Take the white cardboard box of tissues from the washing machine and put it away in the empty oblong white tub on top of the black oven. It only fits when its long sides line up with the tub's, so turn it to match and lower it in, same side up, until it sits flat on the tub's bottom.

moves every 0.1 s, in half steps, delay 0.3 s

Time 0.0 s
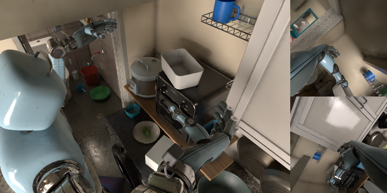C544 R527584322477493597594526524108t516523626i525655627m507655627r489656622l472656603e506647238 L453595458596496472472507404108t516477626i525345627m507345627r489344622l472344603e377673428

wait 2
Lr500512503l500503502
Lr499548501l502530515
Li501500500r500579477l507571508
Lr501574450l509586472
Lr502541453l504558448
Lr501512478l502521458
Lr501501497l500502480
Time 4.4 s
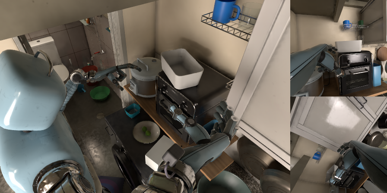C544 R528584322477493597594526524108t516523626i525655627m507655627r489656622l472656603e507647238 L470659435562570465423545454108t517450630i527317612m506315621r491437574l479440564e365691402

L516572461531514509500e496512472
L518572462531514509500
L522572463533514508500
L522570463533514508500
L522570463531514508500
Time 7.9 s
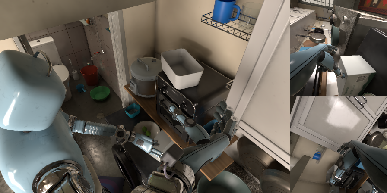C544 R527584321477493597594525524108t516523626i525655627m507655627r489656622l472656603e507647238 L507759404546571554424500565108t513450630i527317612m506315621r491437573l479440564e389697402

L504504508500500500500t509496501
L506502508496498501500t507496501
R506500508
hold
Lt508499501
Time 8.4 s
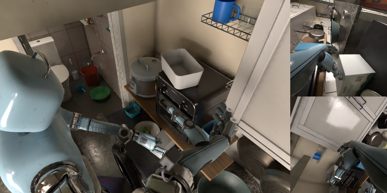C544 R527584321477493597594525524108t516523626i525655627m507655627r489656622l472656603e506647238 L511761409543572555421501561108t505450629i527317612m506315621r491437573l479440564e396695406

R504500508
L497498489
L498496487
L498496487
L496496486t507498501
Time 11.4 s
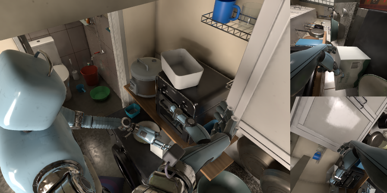C544 R528584322477493597594526524108t516523626i525655627m507655627r489656622l472656603e507647238 L511764420546571552424502565108t511448630i527317612m506315621r491437573l479440564e399695406

hold
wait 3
L497502501
hold
hold
hold
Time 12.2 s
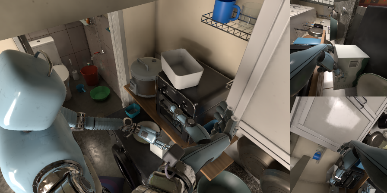C544 R528584322477493597594526524108t516523626i525655627m507655627r489656622l472656603e507647238 L512766421546571552424502565108t511448630i526316612m506315621r491437573l479440564e403696404

Li500509507m501510506
hold
Lm501511506
Lm501511505
Lt500499500m500511505
Lm500511505
Lt500498500m500511504
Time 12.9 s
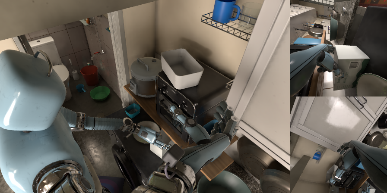C544 R528584321477493597594526524108t516523626i525655627m507655627r489656622l472656603e507647238 L512765421546572552424502565108t511448630i525322616m507325627r491437573l479440564e402696404

Lm500511504
Lm500511504
Li501501501m500511504
hold
hold
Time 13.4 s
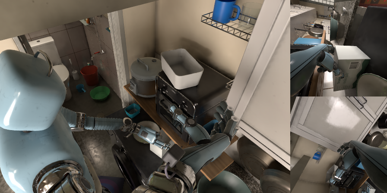C544 R528584321477493597594526524108t516523626i525655627m507655627r489656622l472656603e506647238 L512765421547572552424502565102t511449630i525324617m507337632r491437573l479440564e402696404

L497492501
L493480496
R497500501 L488474486i500501501
L482474478i500504503
L474478469t500496500i500505503e465480533
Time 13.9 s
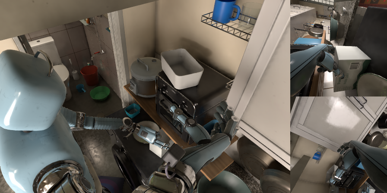C544 R528584322477493597594526524108t516523626i525655627m507655627r489656622l472656603e507647238 L511764421546572552424501565102t511450630i526324618m507339633r491437573l479440564e402696405

L469484463i500505503e465478531
L469490465i500504503m499507502e465490512
L472490468t500496500e467504492
L485492481e478506489
Le495504496
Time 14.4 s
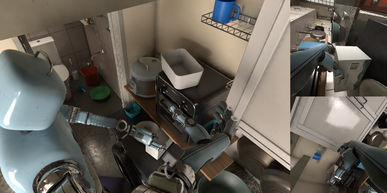C544 R528584322477493597594526524108t516523626i525655627m507655627r489656622l472656603e506647238 L505759414546571553424501565101t511451630i526328620m508340634r491437573l479440564e392691413

hold
hold
hold
hold
L499498497
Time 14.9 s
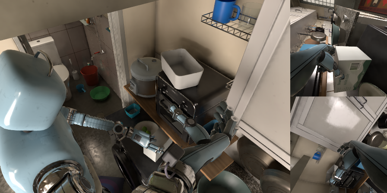C544 R528584322477493597594526524108t516523626i525655627m507655627r489656622l472656603e506647238 L502758410546572553424501565101t511452630i526329621m507341634r491437573l479440564e388692411

hold
hold
hold
L489500474500506500500
L480502448500512500500
L475502432500516500500
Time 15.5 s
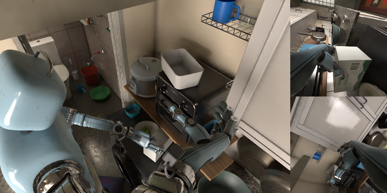C544 R528584322477493597594526524108t516523626i525655627m507655627r489656622l472656603e506647238 L502758410546572553424501565101t511452630i526329621m507341634r491437573l479440564e387692411

L471498424500520500500
L464484420500526500500e478492504
L463464422499530497500e475486513
L470436441499528497500e480478525
L483410461498526499500e487470536
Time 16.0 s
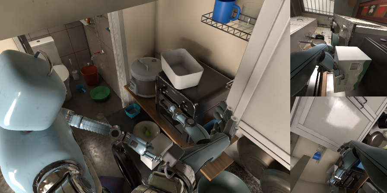C544 R527584322477493597594526524108t516523626i525655627m507655627r489656622l472656603e507647238 L498759398551572548431501572101t511452630i526329621m507341634r491437573l479440564e383692410

L495396475498524499500e498468539
L505394478500520500500
L509394478500518500500
L510394476498516499500
L511394476498514499500
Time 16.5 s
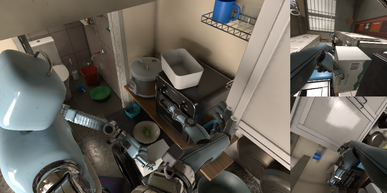C544 R527584322477493597594526524108t516523626i525655627m507655627r489656622l472656603e506647238 L491740380562572532453502588101t511452630i526329621m507341634r491437573l479440564e378686416

L514396475498512499500
L514396475500510500500e542484521
L515396473501508498500
L515396473
L515396473498502499500
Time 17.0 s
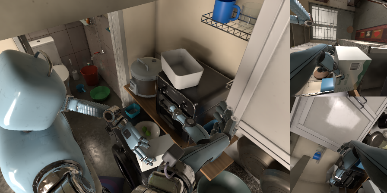C544 R527584322477493597594526524108t516523626i525655627m507655627r489656622l472656603e506647238 L494711373566572522466502594101t511452630i526329621m507341634r491437573l479440564e385679425

L514396475498500499500
L514396475498498499500
L515396478499492497500
L515396478499488497500e583466503
L515396479500482500500e592458499
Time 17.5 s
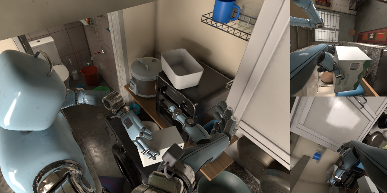C544 R527584322477493597594526524108t516523626i525655627m507655627r489656622l472656603e507647238 L498682366567572520470502595101t511452630i526329621m507341634r491437573l479440564e401673431

L516394482500478500500
L517394484501474498500
L518396489501470498500
L518396495499466497500
L521396500499464497500
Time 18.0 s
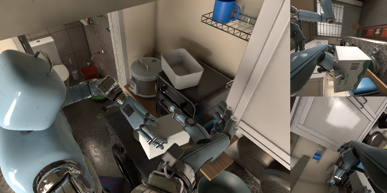C544 R528584322477493597594526524108t516523626i525655627m507655627r489656622l472656603e507647238 L503653360563572529457502590101t511452630i526329621m507341634r491437573l479440564e425660432

L523398507501464498500e568392471
L524402516501464498500e555400465
L529406528501464498500e528394477
L534410540501462498500e500382492
L538420554501462498500e481388500
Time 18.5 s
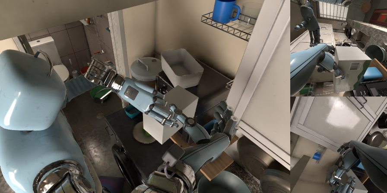C544 R528584322477493597594526524108t516523626i525655627m507655627r489656622l472656603e506647238 L508624361551571548430502571101t511452630i526329621m507341634r491437573l479440564e449632427

L542436567501464498500e482422497
L547454577501464498500e488456498
L551474585503464499500e494478498
L553490592503464497500
L550500595503464497500
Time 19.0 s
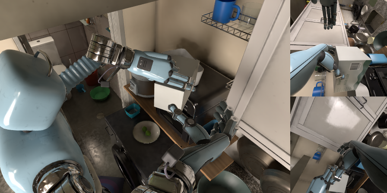C544 R527584322477493597594525524108t516523626i525655627m507655627r489656622l472656603e506647238 L517601374530572563409502541101t511452630i526329621m507341634r491437573l479440564e450604423

L548508596503464499500
L545514598503464499500
L538516593503466499500
L532514587503470499500
L526512579503474499500
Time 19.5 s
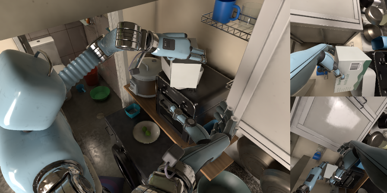C544 R528584322477493597594526524108t516523626i525655627m507655627r489656622l472656603e506647238 L530598399506571570400502506101t511452630i526329621m507341634r491437573l479440564e450600422

L521510569503476499500
L515508559503480499500
L511506547503484499500
L506504529
hold
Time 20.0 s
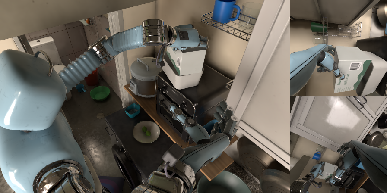C544 R528584322477493597594526524108t516523626i525655627m507655627r489656622l472656603e506647238 L537600422486571569403503477101t511452630i526329621m507341634r491437573l479440564e452601420

L499502502502500501500
hold
hold
hold
hold
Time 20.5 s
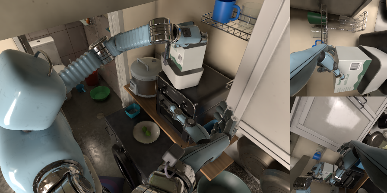C544 R528584322477493597594526524108t516523626i525655627m507655627r489656622l472656603e506647238 L538601428481571568405503470101t511452630i526329621m507341634r491437573l479440564e453601420

L492502504500502500500
L487506507499502497500
L492512506
L497518503500500500500
L500526500
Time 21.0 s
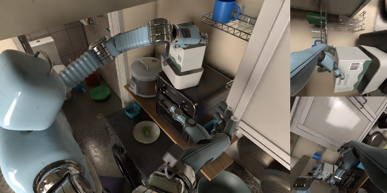C544 R528584322477493597594526524108t516523626i525655627m507655627r489656622l472656603e506647238 L538602428481571568405503470101t511452630i526329621m507341634r491437573l479440564e452602420

L500534500
L498544499
L498548499
L497550501e492522512
L498548499
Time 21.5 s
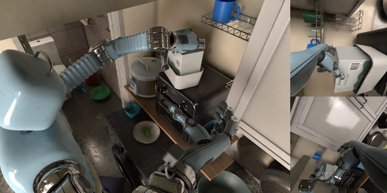C544 R528584322477493597594526524108t516523626i525655627m507655627r489656622l472656603e506647238 L537609429482571568404504471101t511452630i526329621m507341634r491437573l479440564e451606423

L498540499
L500534500
L500526500
L498518499
L498512499
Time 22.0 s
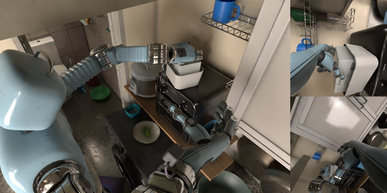C544 R528584322477493597594526524108t516523626i525655627m507655627r489656622l472656603e506647238 L537622429482571568404504471101t511452630i526329621m507341634r491437573l479440564e450613426

L498508499
hold
hold
Lt501500500i501494496m500493498
Lt501500500i501491493m500491497
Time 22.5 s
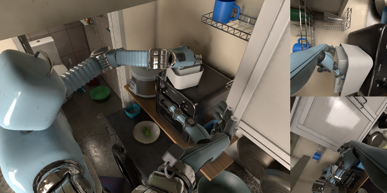C544 R528584322477493597594526524108t516523626i525655627m507655627r489656622l472656603e506647238 L537627429482571568405504471101t511452630i526329621m507341634r491437573l479440564e449616427

Lt500499500i501491493m499489496
Lt499500500m500494498
Li500501501m500498500
Li499504503m500501501
L499500502i499504504m500502502
Lm500501501
Li500501501
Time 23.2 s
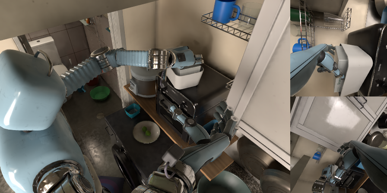C544 R528584322477493597594526524108t516523626i525655627m507655627r489656622l472656603e506647238 L537627429482571568405504471108t511452630i527319614m507330631r491437573l479440564e449616427

hold
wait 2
L499486497
L496468492
L493456487
L487454481m500500498
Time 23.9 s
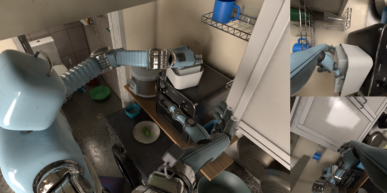C544 R528584322477493597594526524108t516523626i525655627m507655627r489656622l472656603e506647238 L537626429482571568405504470108t511452630i526323618m507331632r491437573l479440564e449616427

L476462468i500499499m500496496
L464474453m500496496
L454482444i501499498m500497496e499478496
L450488439e493460496
L449492440e492450493
